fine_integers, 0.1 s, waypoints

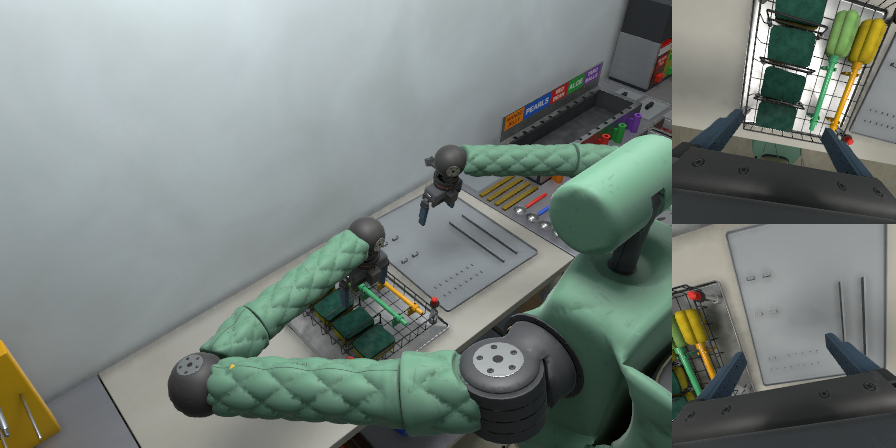R 720 -275 1012, 18 0 -98, 1 -100 0, 110. L 606 103 1031, 10 0 -99, 1 -100 0, 110. Base. Camera -216 740 2171, 62 -43 -66, -61 -79 -6
72008,-27526,101206,31283,105,2811,10976,60594,10274,103146,31335,102,1618,11000,0,0,0

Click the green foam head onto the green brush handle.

done
